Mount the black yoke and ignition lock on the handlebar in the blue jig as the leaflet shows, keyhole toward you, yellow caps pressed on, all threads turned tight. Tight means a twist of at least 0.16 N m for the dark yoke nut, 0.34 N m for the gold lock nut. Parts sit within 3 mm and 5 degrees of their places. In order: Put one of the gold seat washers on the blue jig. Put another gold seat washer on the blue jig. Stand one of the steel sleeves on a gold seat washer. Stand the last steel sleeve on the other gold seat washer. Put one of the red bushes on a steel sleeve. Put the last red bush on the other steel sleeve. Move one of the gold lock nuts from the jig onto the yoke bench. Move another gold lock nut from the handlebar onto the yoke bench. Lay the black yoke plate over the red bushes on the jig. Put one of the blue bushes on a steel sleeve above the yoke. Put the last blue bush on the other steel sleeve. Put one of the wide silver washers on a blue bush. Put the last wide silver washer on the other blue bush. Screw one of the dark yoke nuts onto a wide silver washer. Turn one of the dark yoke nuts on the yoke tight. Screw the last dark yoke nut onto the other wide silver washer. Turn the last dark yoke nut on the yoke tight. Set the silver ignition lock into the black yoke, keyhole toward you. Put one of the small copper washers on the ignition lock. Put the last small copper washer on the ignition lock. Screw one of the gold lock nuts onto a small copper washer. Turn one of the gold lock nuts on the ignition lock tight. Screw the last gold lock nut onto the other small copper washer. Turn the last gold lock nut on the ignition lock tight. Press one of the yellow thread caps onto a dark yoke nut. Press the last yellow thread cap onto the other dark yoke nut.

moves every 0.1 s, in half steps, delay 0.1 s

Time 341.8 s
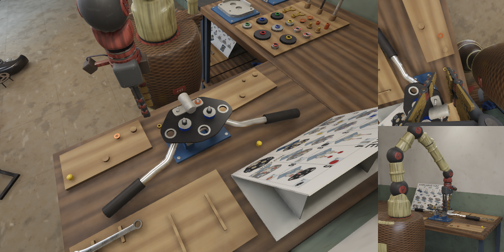C554 R460610346501600501476500597028e461464418

R398546481499488504500
R401548482498488501500
R411556484498490501500
R429560489500492502500
R458554494
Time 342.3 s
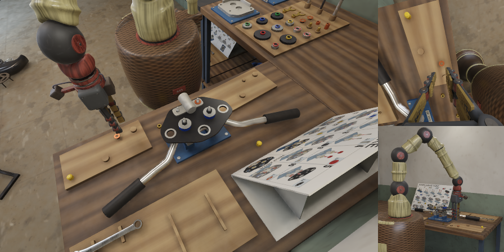C554 R435624342501600500468500595028e451471405

R485540501
R500520502
hold
hold
hold
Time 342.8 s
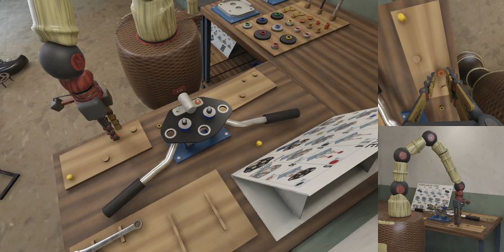C554 R432631341500600501466500594028e447476398

hold
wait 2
R503496503
R505496503
hold
hold
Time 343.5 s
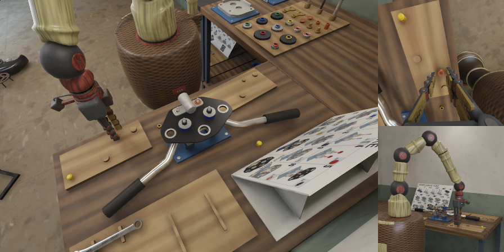C554 R432631341500600501466500594028e447476398

hold
R500498502500500500506
R500502502
R501506502
R501508504
R501508504
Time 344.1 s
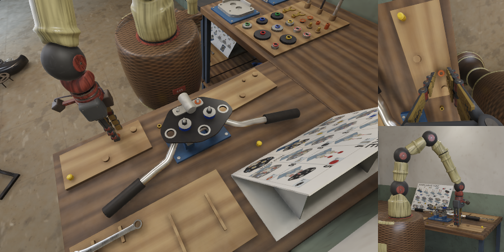C554 R432632341500600501466499594033e447477397

R501508504
R501508502
hold
hold
hold
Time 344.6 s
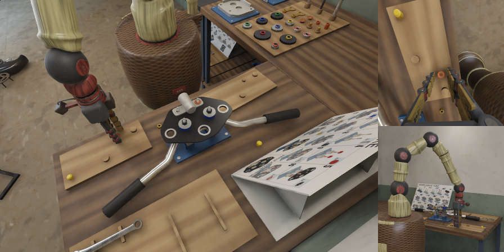C554 R432635341500600501466499594034e447478395

R500498502498500501466
R500498502
R501496504500500500500
hold
hold
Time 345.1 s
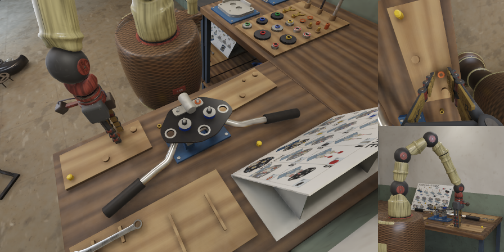C554 R432635341500600500466500594030e447478396

hold
hold
hold
hold
hold
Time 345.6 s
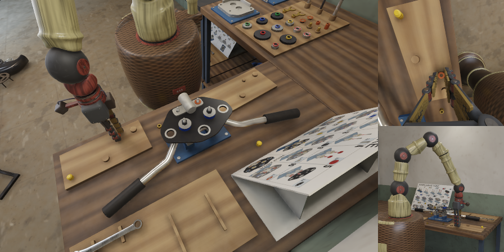C554 R432635341500600500466500594018e447478396

R501490502
R506464501500498500500
R516436504500496500500
R544420507500488500500
R572422509500480500500
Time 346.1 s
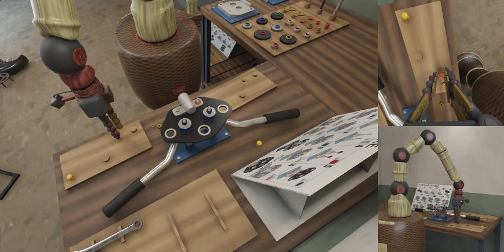C554 R434626341500600500464500593018e449474400

R594434513500472500500
R602446513500470498500
R604454513500468498500
R604456513500468498500
R606456514500468498500
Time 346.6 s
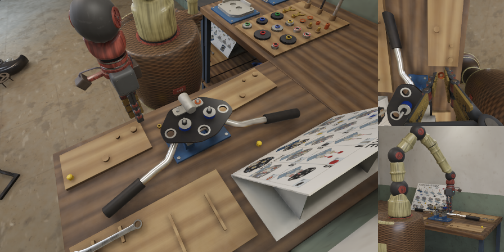C554 R459612344499600499442500582018e460466413

R606458514501470496500
R603460515503470497500
R592468512500472498500
R562490507500480498500
R532510506500490498500
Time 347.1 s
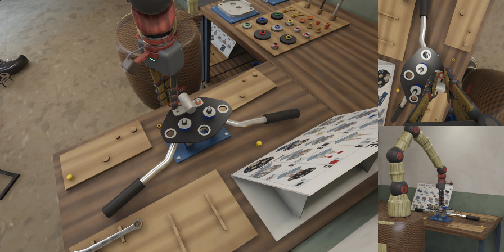C554 R484603346499600499424499564018e467463421

R510514502
R502504500500498498500
hold
hold
R498498501
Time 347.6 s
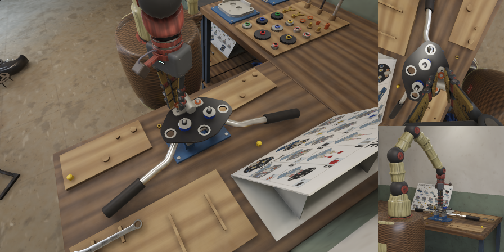C554 R487605347500600500422500562018e469463420

hold
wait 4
R496498501
hold
hold
hold
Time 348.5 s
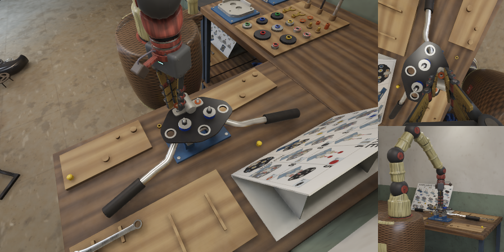C554 R486605346500600500422500562018e469463419

hold
R500500502
R498506501
R497508503
R498508501
R500506502
R500508502
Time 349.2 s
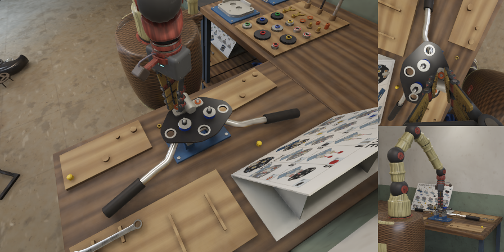C554 R486607347500600500422500562018e469464418

R498508501
R498508501
R498506501
R500508502
R500508502
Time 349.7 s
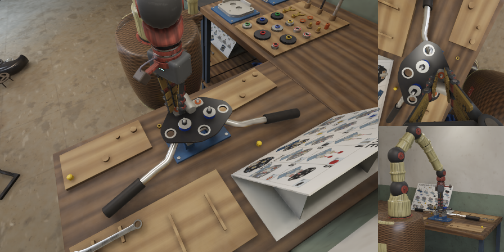C554 R486610346500600500422500562018e469465417

R500506502
R498502501
hold
hold
R498498501500500500500
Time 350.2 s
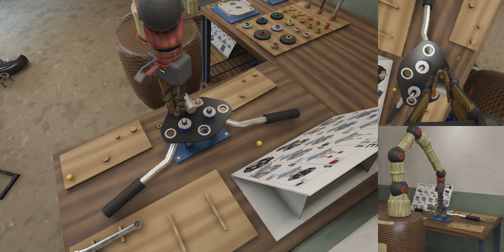C554 R486611346500600500421500562018e469465416

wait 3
R500498502500500500510
R500500502500500500509
R498502501
hold
R498502501
hold
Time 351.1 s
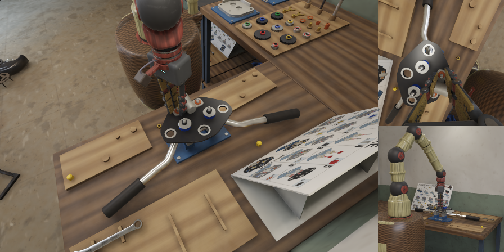C554 R486611347500600500422500562026e469465416

hold
hold
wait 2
R497498503
R495474503500502500500
R489448503500504500500
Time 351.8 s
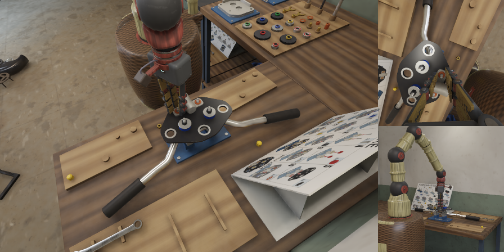C554 R486610347500600500422500562026e469465416

R459444508500514500500
R423468518500524500500
R408512521500528500500
R416550516500526502500
R437582511501518502500
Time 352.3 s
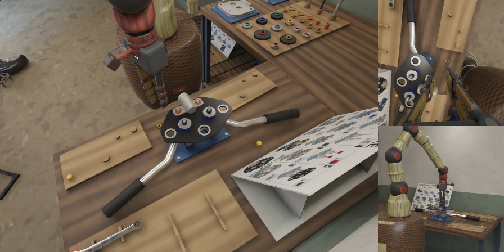C554 R472605350501600500433501574027e464462424

R462598505501512502500
R482604506
R493598504
R497576505
R499550506
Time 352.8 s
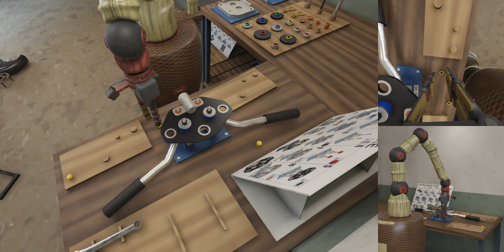C554 R465629351500600501439499579027e463471407

R500522502
R499506504498500500500
hold
R500498502
hold
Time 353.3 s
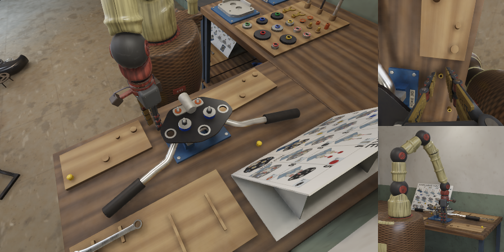C554 R464634351500600500439500579027e463474402

hold
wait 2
R500498502
R500502502
R498506500
R498508500
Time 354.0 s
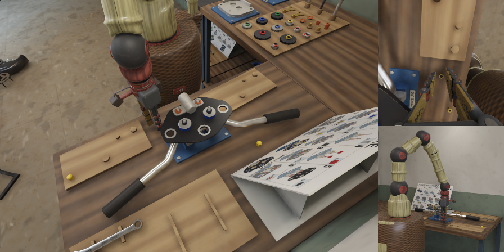C554 R465635351500600500439500579027e463474402

R498506500
R500506502
R500506502
R499506504
R500504502
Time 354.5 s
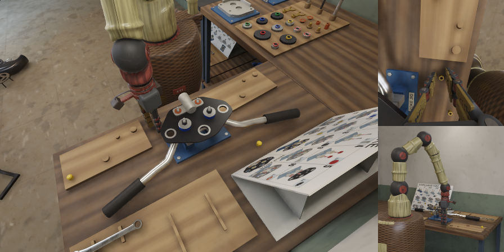C554 R464637351500600500439500579027e463476399

hold
hold
hold
R500498502500500500473
hold
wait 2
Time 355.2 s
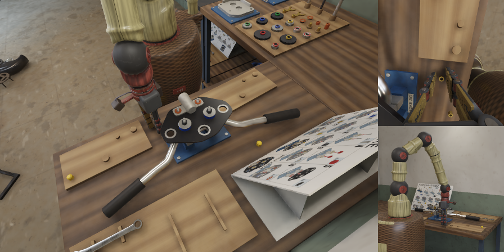C554 R464638351500600500439500579026e463477399

hold
hold
hold
hold
hold
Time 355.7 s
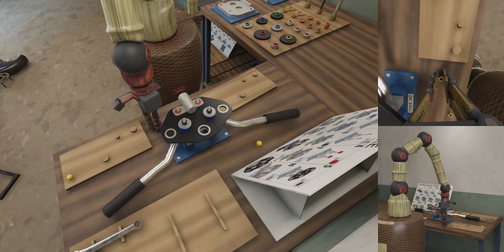C554 R464638351500600500439500579013e463477399

hold
R500484502
R500458502
R501430502
R503408503500498500500
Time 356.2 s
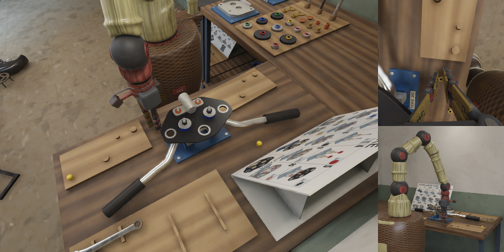C554 R464633350500600500439500579013e463475401

R509398498500494500500
R520398495502488500500
R535406490502476500500
R555420485502462500500
R571438480500452498500
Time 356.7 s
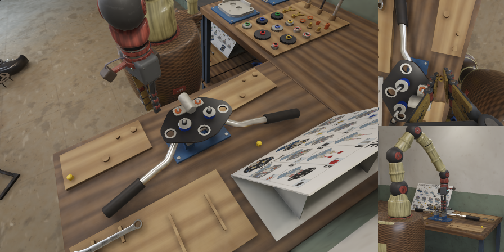C554 R470609349499600500429500571013e464464419

R579456478500446498500
R570478482500452498500
R544502490500470498500
R517514496500486498500
R502510500
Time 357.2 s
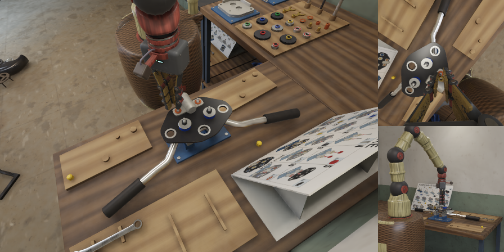C554 R485603345500600500409500542013e468463420

hold
hold
hold
hold
hold
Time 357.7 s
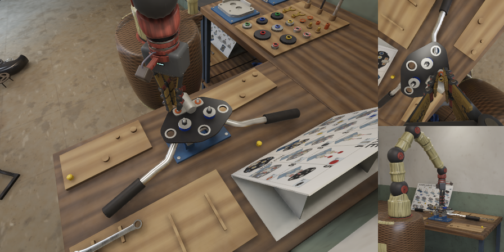C554 R485604345500600500409500541013e468463419

hold
R498500500
R498502500
R498506500
R498508500
R498508500
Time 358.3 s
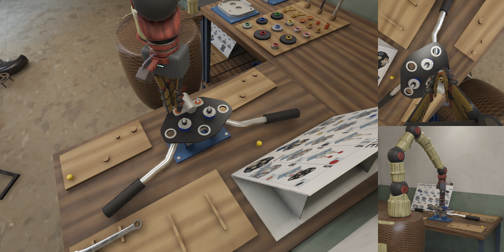C554 R485605344500600500409500541013e469464418

R500508502
R500508502
R500512502
R500514502
R500508500
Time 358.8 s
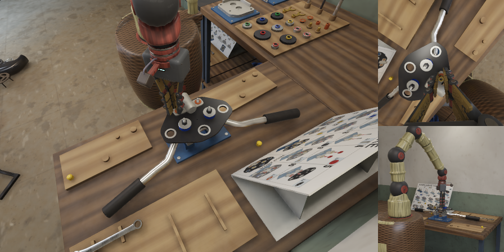C554 R485608344500600500409500541013e469465416

R500496502
R500496500
hold
hold
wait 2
R500498500498510500500
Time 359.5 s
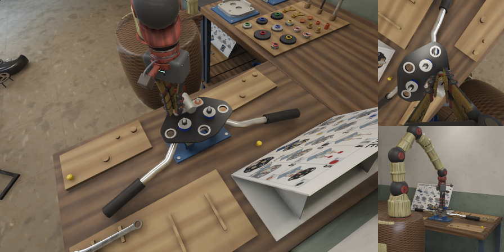C554 R485608344500600500409500541013e469465415

R498498501498522500500
R498498501498544500500
R495498503500562500500
R495496505500572500500
R495498505498576500500
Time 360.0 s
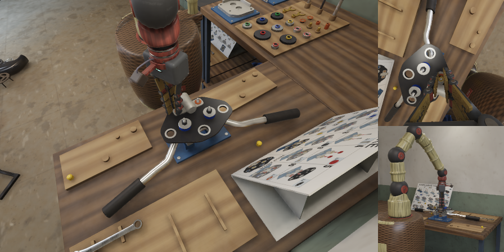C554 R484608345500600500423500564013e469465416

R497498505498576500500
R497496505500570502500
R499496504500546502500
hold
hold
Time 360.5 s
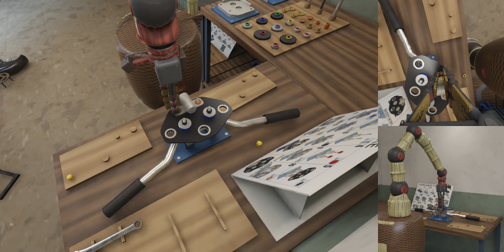C554 R484608346500600500470500595013e468464417

hold
R500498500498500500510
R500498500498500500505
R500498500500498500500
R500498500500488500500
R500496498500456500500
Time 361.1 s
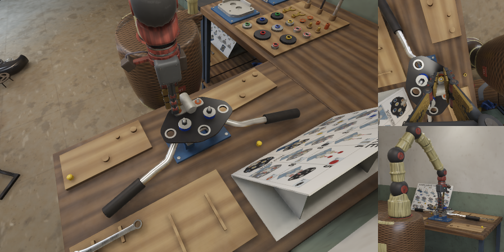C554 R484608346500600500471500596017e468464417

R503494497500424498500
R505496497500406498500
R505498497500402500500
R507498498500402500500
R506496499500408500500
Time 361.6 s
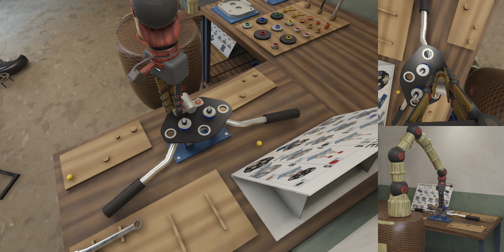C554 R485608345500600500420500560018e469465416

R504496501500440498500
hold
hold
R498498501498500500500
hold
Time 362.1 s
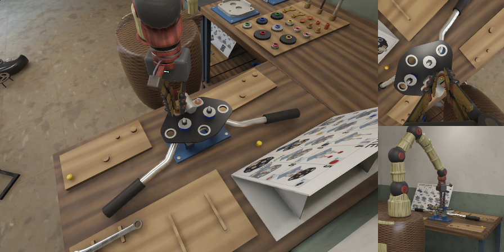C554 R486608344500600501402500520018e469465416

hold
R500498502500502500490
hold
hold
R498496501500502500500
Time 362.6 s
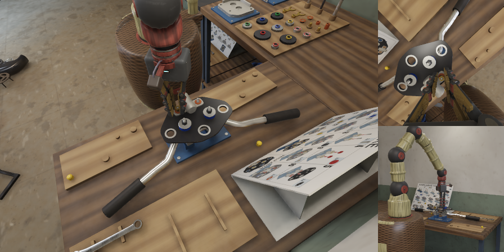C554 R486608344500600500402500521018e469465416

R498496501500504500500
R500496500500512500500
R498496501500542500500
R495496503498576500500
R493496504498596500500
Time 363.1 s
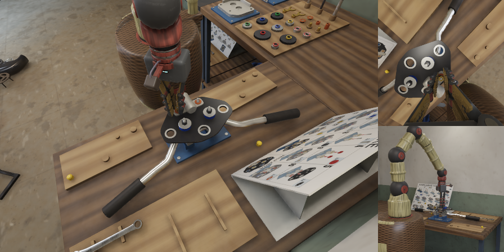C554 R485608345500600500406500533013e469465416

R495496505500600500500
R495496505500600500500
R497496505500592500500
R497496503500560500500
R500496502500526500500
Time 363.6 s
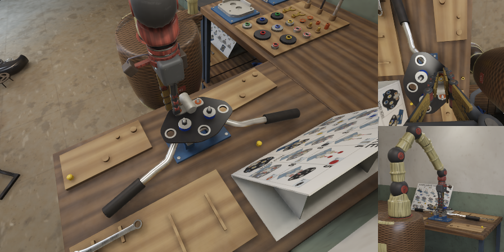C554 R484608346500600500462500592013e468464417

hold
hold
R500496500498500500510
R500496500498498500505
R500494500500496500500
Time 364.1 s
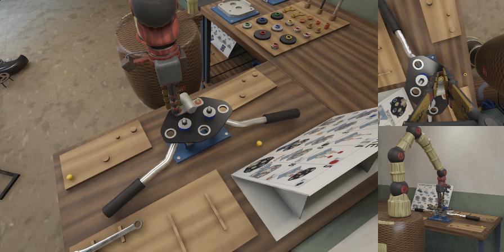C554 R484608346500600500472500596013e468464417

R500494498500488500500
R500496498500458500500
R500498498500424500500
R503498497500404500500
R505498497500400500500
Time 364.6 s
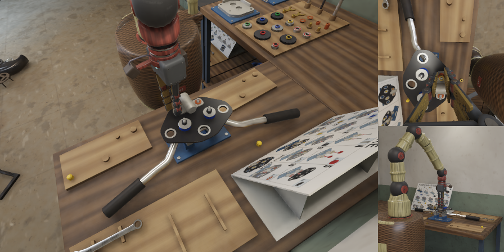C554 R485608345500600500439500579018e469464417

R507498498500402498500
R504498499500410498500
R502498500500442500500
R500498502498476500500
R500496502
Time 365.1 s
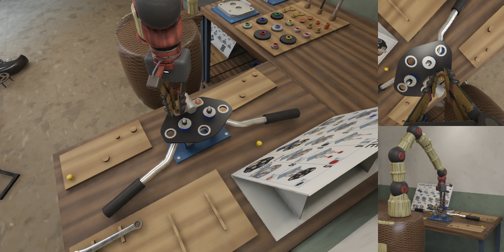C554 R486608344500600500402499521018e469465416

hold
R500496502500502500490
hold
hold
hold
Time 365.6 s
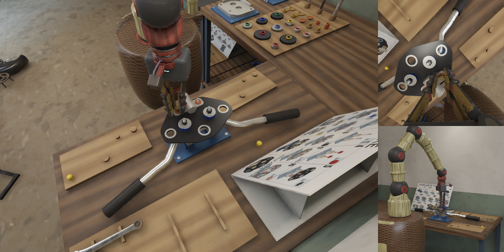C554 R486608345500600500402500521017e469464416

hold
R500498500500504500500
R500498502500512500500
R498498501500542500500
R495498503500576500500
